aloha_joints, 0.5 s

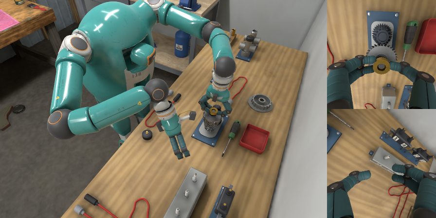R joints 67 61 -41 108 61 -90 98, 555 -243 173, 49 -1 -87, 61 -71 35, 42, tips 0 -30 129, 12 29 131, -12 29 131. L joints 92 25 -61 66 -99 98 66, 533 10 126, 0 0 -100, 99 14 0, 25, tips 0 23 129, 12 -18 130, -12 -20 130. Torso joints 482. Base. Camera 753 -599 818, -42 53 -74, 78 63 0
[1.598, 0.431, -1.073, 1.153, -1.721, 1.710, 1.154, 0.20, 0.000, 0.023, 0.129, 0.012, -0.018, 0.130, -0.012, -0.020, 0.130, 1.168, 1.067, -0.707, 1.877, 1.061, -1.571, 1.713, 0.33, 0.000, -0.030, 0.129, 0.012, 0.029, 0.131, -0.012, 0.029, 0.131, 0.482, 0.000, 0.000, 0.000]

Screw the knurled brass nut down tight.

[1.623, 0.440, -1.121, 1.147, -1.673, 1.682, 0.061, 0.08, 0.000, 0.015, 0.126, 0.012, -0.014, 0.128, -0.012, -0.013, 0.129, 1.167, 1.068, -0.707, 1.879, 1.061, -1.571, 1.714, 0.33, 0.000, -0.030, 0.129, 0.012, 0.029, 0.131, -0.012, 0.029, 0.131, 0.482, 0.000, 0.000, 0.000]
